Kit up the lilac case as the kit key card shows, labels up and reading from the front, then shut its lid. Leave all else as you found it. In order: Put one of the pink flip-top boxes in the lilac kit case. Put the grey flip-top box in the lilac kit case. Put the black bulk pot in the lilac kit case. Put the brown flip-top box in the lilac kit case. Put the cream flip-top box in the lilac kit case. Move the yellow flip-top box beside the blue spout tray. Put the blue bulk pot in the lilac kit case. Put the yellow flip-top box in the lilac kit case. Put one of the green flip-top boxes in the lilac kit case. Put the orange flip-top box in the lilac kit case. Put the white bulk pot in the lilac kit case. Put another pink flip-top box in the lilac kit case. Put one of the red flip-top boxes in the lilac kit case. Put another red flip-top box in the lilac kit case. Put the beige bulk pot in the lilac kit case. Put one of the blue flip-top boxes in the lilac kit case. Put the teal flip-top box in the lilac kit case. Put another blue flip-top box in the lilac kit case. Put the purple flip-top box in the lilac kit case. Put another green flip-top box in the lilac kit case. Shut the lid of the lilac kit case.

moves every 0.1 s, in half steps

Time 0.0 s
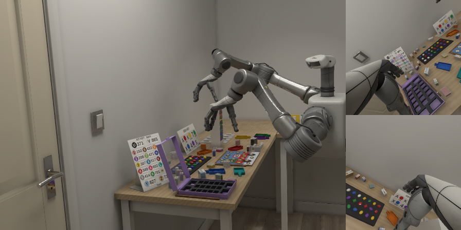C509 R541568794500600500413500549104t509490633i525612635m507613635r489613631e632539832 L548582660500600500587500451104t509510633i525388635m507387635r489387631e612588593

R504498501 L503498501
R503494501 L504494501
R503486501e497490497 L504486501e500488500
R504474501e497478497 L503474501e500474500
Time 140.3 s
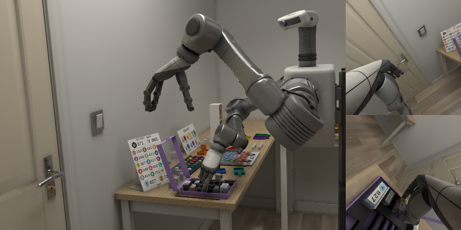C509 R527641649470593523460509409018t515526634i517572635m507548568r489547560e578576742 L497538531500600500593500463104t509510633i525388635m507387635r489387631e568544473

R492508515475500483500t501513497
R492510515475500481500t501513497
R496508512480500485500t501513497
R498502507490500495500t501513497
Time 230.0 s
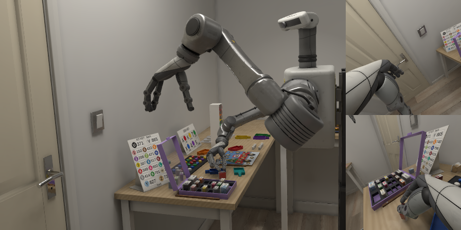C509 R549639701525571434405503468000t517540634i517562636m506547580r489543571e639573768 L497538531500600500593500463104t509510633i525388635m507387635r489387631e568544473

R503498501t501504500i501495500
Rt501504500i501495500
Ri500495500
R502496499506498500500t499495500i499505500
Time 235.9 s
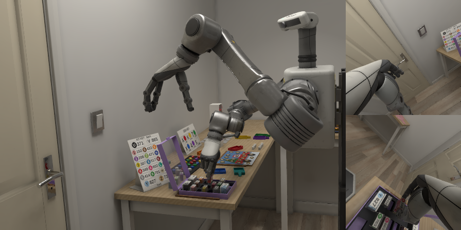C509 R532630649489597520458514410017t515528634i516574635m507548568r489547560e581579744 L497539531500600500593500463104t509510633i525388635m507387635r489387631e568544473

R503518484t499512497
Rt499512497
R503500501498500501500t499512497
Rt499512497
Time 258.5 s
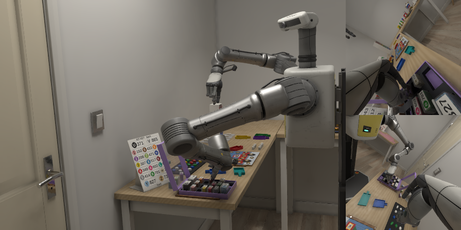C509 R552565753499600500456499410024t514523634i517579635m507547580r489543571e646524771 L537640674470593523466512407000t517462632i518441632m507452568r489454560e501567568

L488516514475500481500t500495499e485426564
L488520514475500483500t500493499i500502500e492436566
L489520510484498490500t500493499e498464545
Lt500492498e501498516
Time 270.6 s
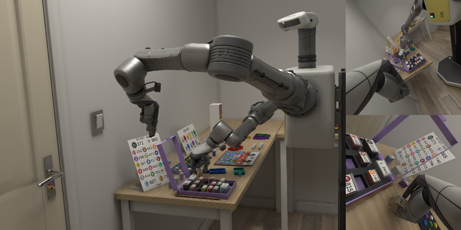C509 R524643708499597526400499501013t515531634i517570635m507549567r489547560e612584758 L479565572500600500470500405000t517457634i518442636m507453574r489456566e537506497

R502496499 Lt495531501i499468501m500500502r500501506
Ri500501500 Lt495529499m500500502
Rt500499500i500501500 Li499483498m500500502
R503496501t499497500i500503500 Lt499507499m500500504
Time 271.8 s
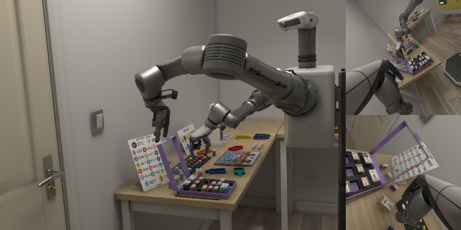C509 R525624711502598522400504492024t514523634i516579636m507547579r489543570e614565767 L486573591492600501475499403045t512491634i516407636m507453580r489456571e533504501

R531394557485460480500 L548544615503490510500
R533396561486458482500 L548546613503490510500
R536400566487456485500 L548548613502490508500
R539400567488456489500 L546548615504492505500e431508590
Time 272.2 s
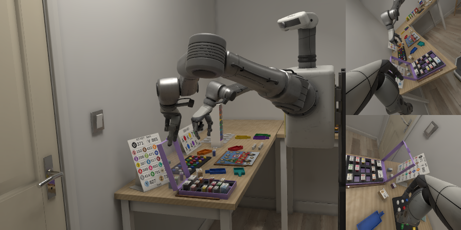C509 R532603723510598514409515462024t514523634i516579636m507547580r489543571e627538772 L496583616486599500483497402045t512491634i516407636m507453580r489456571e521504515

R541402568489456493500 L546548615503492503500
R544406570491454497500 L546550613503492503500
R548410570489452499500 L544552614504490501500
R547416567489454504500 L541550613504490501500
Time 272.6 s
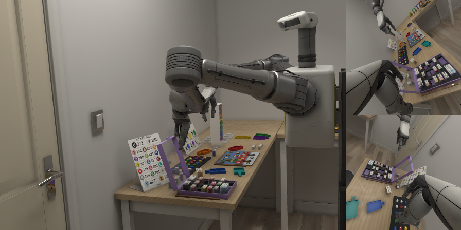C509 R542580740509599510430513430024t514523634i516579636m507547580r489543571e639524771 L506595643485599499490497401045t512491634i516407636m507453580r489456571e506513536

R543426562487458506500 L539552613504490499500
R541438556487464506500 L537554614504490499500e462578622
R534454546487470506500 L535554613503490497500e474574620
R526468534489478506500 L535554613503490495500
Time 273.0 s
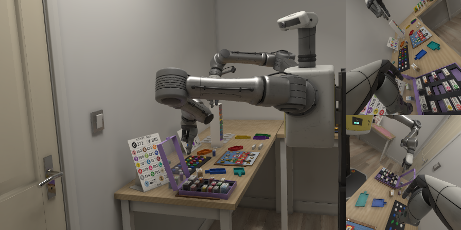C509 R550567751500600502451502413024t514523634i516579636m507547580r489543571e646520770 L514606667487599498497498400045t512491634i516407636m507453580r489456571e498528561

R516484516495488504500 L532556611503490495500
L531558608502490493500
R501496497 L529562606504490492500
L525562603506490492500e523572602
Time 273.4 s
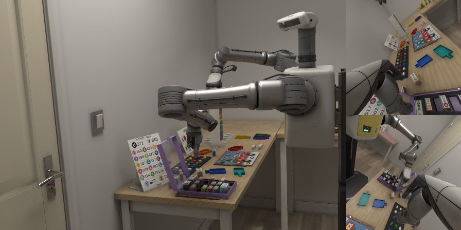C509 R552565753499600500456499410024t514523634i516579636m507547580r489543571e646520770 L520619691493600498504498400045t512491634i516407636m507453580r489456571e499544585

R501498497 L521562590505492490500
L515558573504492492500
L510552549503494495500
L505542528503496497500
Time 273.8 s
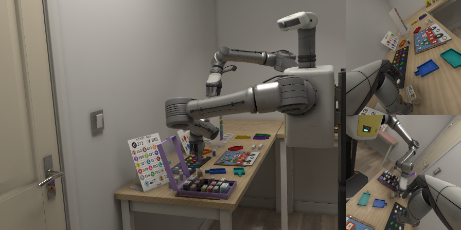C509 R552565754499600500455499410025t514523634i516579636m507547580r489543571e646520770 L524631708500600499509499400045t512491634i516407636m507453580r489456571e504555600

L501526510
hold
hold
hold
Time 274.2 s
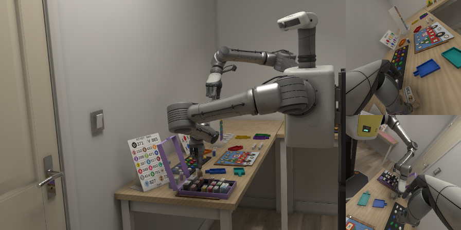C509 R552565753499600500455499410024t514523634i516579636m507547580r489543571e646520770 L524635709500600500510500401045t512491634i516407636m507453580r489456571e505559601

hold
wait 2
R502498493 L498498494
hold
hold
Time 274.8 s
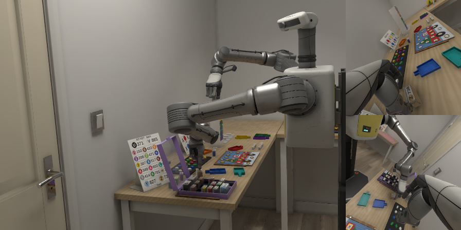C509 R552565753499600500455499410024t514523634i516579636m507547580r489543571e646520770 L524635709500600500510500401045t512491634i516407636m507453580r489456571e505559601

hold
L502510493
L501522489
L501528491
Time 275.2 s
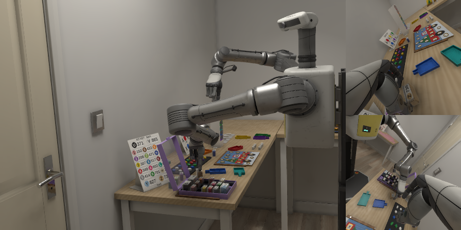C509 R552566753499600500455499410025t514523634i516579636m507547580r489543571e646520770 L524637708500600500510500401045t512491634i516407636m507453580r489456571e505561600

L501526496
L501518497
L501510497
L501506497
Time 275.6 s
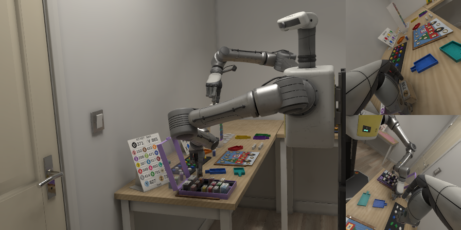C509 R552565753499600500455499410025t514523634i516579636m507547580r489543571e646520770 L524641708500600500510500401045t512491634i516407636m507453580r489456571e506564600

hold
hold
hold
L501496497500498500500t500497500i500502500
Lt501494500i500506499
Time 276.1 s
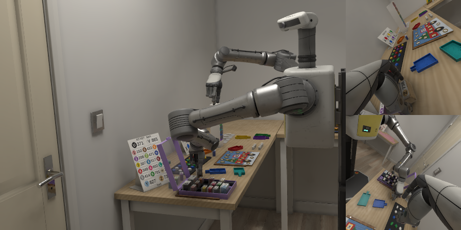C509 R552565753499600500455499410024t514523634i516579636m507547580r489543571e646520770 L524642708500600500511500401044t512491634i516408636m507453580r489456571e506565600

L501498497t501491500i500509499
Lt500499500i500501500
Lt500494500i501505500m500500498r500500498
Lt500501500i500503500m500500499r500501500
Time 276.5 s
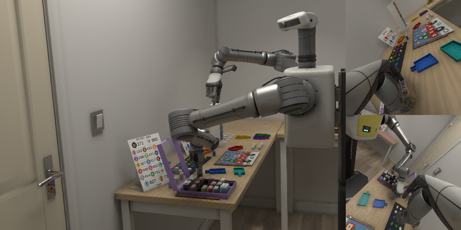C509 R552565753499600500455499410024t514523634i516579636m507547580r489543571e646520770 L524642708500600500511500401034t513484634i516414635m507453580r489456571e506565600

Lt500499500i500505500m500500501r500500501
Li500502500m500500501r500500501
Lt500493500i501506500m500500499r500499498
Lt500488499i501510499m500500496r500500497
L501494497t500488499i501511499r500500497
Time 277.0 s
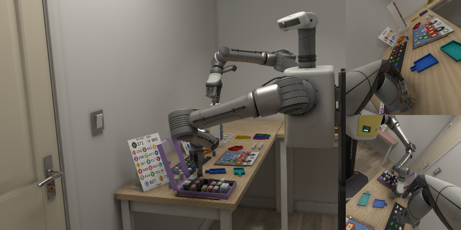C509 R552565753499600500455499410024t514523634i516579636m507547580r489543571e646520770 L524642708500600500511500401033t513484634i516417635m507453579r489456570e506565600

L501484497t501486498i501513498m500500497r500500497
L501474497t501486498m500500497r500500497
L501466497t501486498i501513498m500500497r500500497e494466506
L501468497t500487498m500500497r500500497e494472502
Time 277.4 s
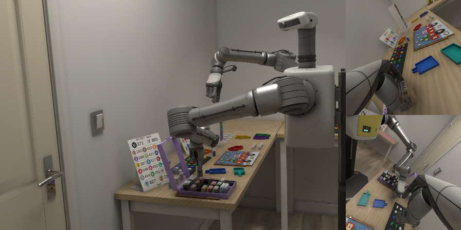C509 R552565753499600500455499410024t514523634i516579636m507547580r489543571e646520770 L524637708500600500511500401032t513483634i516417635m507453574r489456566e505561600

L501482497t500487498i501514498m500500497r500499497e498488501
Lt500487498m500500497r500499497e501498502
Lt500487498m500500497r500499497
Lt500487498m500500497
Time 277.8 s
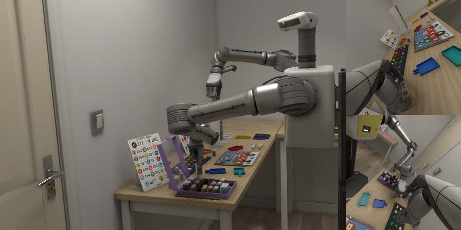C509 R552566753499600500455499410024t514523634i516579636m507547580r489543571e646520770 L524636708500600500511500401032t513483634i516417635m507453570r489455562e505560600

L511490488501504502500t501484498i502516498m500499497r500499498
L527478474499510503500t501484498
L543472452497516505500t501484497i502516497m500499499r500498499
L557474431496520508500t501484498
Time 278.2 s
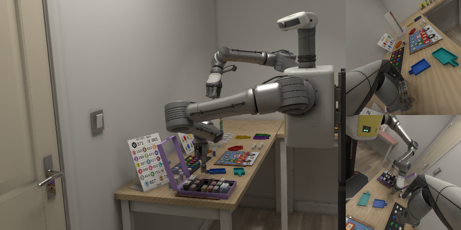C509 R552566753499600500455499410025t514523634i516579636m507547580r489543571e646520770 L530631701497600499502499400032t513483634i517417636m507452568r489454560e503557596

L567478415495524510500t501484498e485474461
L570482405495524510500t501484497e485470461
L569486402495524510500t501483497e486476458
L567492402495526510500t501483497
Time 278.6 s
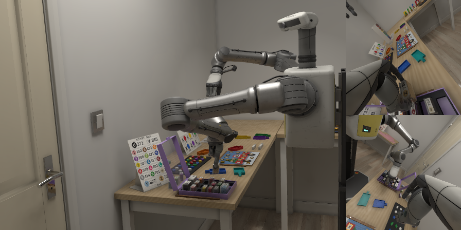C509 R552566753499600500455499410025t514523634i516579636m507547580r489543571e646520770 L542628684489599498488497401032t513483634i517418635m507452568r489453560e500553587

L561494410494524508500t501483498
L554498421494520508500t501484498
R501498497 L543506438496516506500t501484498
L531516458497512503500t501483498
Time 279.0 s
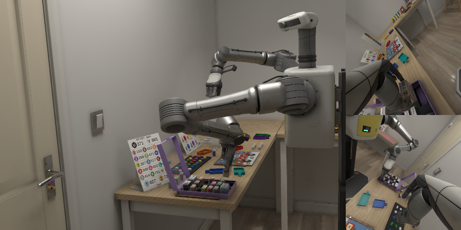C509 R552565753499600500455499410025t514523634i516579636m507547580r489543571e646520770 L554628667483598498472493404032t513483634i517418635m507452568r489453560e499553580

L518516477497506503500t501483498
L507508489t501483498
Lt501483497
Lt501483497
Lt502483497
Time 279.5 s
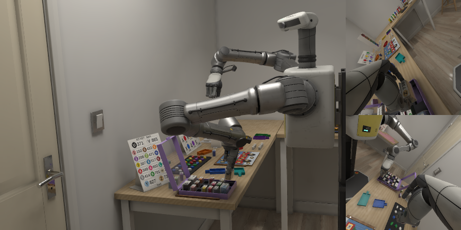C509 R552565753499600500455499410024t514523634i516579636m507547580r489543571e646520770 L555630665481598497471491405032t513483634i517418635m507452568r489453560e499555580

L501506497t501484498
L502516499500502500500t501484498
L502524499t502484498
L502524499t502483498
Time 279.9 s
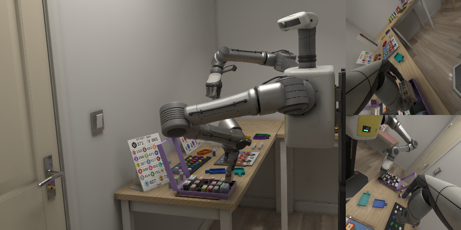C509 R552565753499600500455499410024t514523634i516579636m507547580r489543571e646520770 L555633665481598497470491405032t513483634i517418635m507452568r489453560e500557580

L501520497t502483498
L501514496t502483498e501508497
L499510496t502483497e502506499
L501506497t502483497e500504500
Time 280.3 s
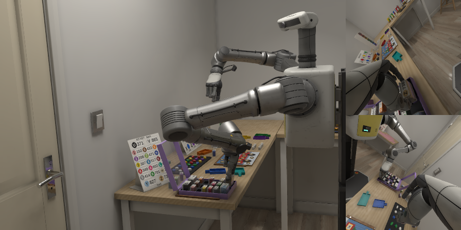C509 R552565753499600500455499410024t514523634i516579636m507547580r489543571e646520770 L555637665481598497470491405032t513483634i517417635m507452568r489453560e500560579

L504504499t502483497e501504504
L509500501t502484498e502506506
L507500502501500497500t502484498e501502502
L504502499503500495500
